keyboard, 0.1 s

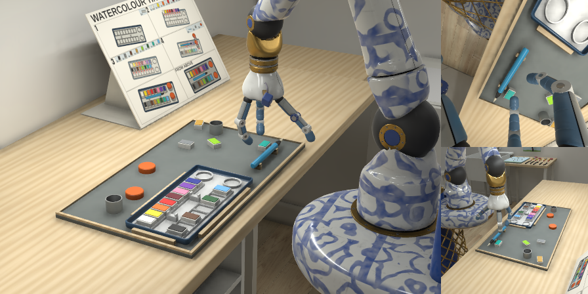R 89 648 1450, 0 100 -1, -89 0 47, 102, tips 0 -112 126, 28 16 147, -28 16 147. Base. Camera 716, 0 42 91, 100 0 0

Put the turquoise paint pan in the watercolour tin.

> d6 f3 w12 x1
